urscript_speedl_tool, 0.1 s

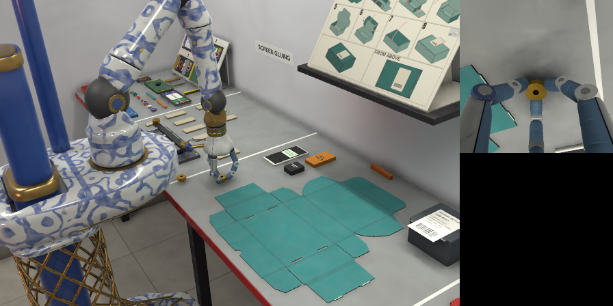R -85 790 1343, 1 100 -1, 37 0 93, 25, tips 0 -21 146, 18 10 146, -17 10 146. Base. Camera 808, -3 47 88, 100 7 0

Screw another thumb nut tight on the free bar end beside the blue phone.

speedl(in_tool([-0.003, 0.000, -0.119, 0.00, 0.04, -0.13]), a=5)
rq_move(237)
set_thumb([0.000, 0.000, 0.000])
set_index([0.000, 0.000, 0.000])
set_middle([0.000, 0.000, 0.000])
set_base([0.000, 0.000, 0.00])
